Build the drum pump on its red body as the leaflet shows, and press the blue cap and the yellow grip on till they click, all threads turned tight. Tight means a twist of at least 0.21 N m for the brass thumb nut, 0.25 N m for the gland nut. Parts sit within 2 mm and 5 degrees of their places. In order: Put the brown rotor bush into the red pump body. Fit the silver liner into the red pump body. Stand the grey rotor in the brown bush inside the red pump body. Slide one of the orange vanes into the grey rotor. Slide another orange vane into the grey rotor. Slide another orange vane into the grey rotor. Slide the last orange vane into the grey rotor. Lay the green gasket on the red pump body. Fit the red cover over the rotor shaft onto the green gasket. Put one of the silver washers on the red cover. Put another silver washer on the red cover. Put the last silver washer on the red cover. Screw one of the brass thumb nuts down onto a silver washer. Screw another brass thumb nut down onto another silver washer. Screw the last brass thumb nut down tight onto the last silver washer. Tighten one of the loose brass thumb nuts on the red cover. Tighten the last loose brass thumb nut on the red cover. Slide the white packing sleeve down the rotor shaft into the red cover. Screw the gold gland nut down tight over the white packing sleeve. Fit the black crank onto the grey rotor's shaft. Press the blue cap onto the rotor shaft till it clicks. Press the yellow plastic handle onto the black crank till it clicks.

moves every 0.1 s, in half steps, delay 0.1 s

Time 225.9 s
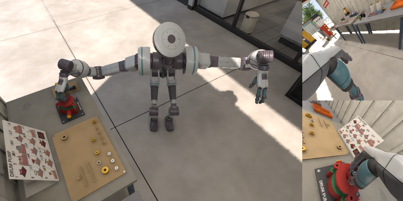C548 R333775503491599494465492407021t520538653i532579654m508580654e373801606 L674742479500600499499501600119t521514652i530370654m506370654e703763586

R500504500
R502504500
R502506500
R502506500
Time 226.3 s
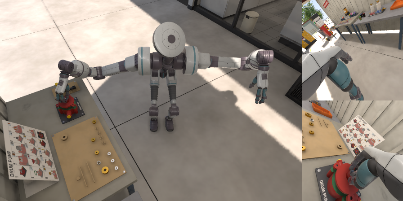C548 R333777503492599494465491407021t520538653i532579654m508580654e374802606 L674742479500600499499501600119t521514652i530370654m506370654e703763586

R502504500
R502504500
R502504500
R502504500
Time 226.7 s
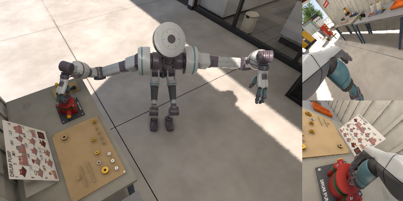C548 R333779503492599494465491407021t520538653i532579654m508580654e375803607 L674742479500600499499501600119t521514652i530370654m506370654e703763586

R502504500
R502504500
R502504500
hold
